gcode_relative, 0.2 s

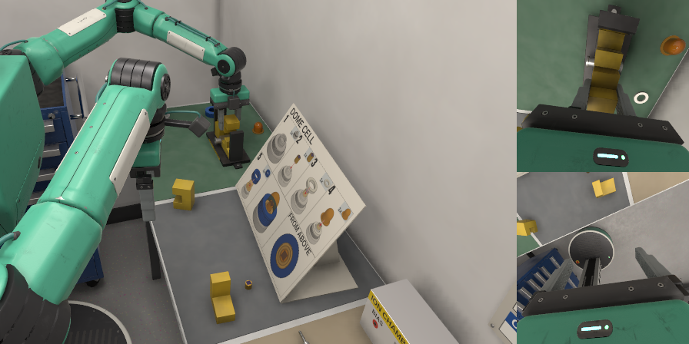R 421 -219 315, 0 0 -100, 0 -100 0, 110. L 626 357 96, 0 -1 -100, 98 22 0, 40. Camera 483 -848 834, 16 78 -60, 99 -15 7

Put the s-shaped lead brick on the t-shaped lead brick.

T2 G91 G1 X0.4 Y0.1 Z-9.7 A0.0 B0.0 C0.0 S0.0
